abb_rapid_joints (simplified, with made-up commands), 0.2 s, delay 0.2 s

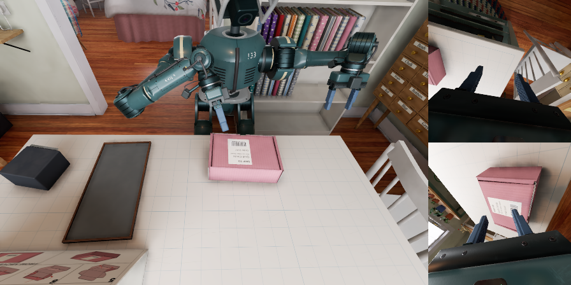R joints 79 35 -51 127 69 -100 -13, 428 -75 155, 53 31 -79, -84 4 -55, 53. L joints 118 87 -84 127 102 -104 41, 336 360 155, 27 0 -96, 1 100 0, 70. Torso joints 265. Base. Camera 892 -151 584, -67 7 -74, 7 100 3
T_ROB_R: MoveAbsJ [78.7,35.1,-51.3,127.4,69.5,-99.6,-12.6], v10, fine, tool0;
T_ROB_R: g_MoveTo 52.6;
T_ROB_L: MoveAbsJ [118.4,87.4,-84.3,127.2,102.1,-104.1,41.1], v10, fine, tool0;
T_ROB_L: g_MoveTo 70.2;
Set_torso [265.1];
Set_base [0.0,0.0,0.0];

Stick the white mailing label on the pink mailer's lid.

T_ROB_R: MoveAbsJ [76.0,47.4,-42.3,130.7,74.7,-95.1,-20.3], v300, fine, tool0;
T_ROB_R: g_MoveTo 90.0;
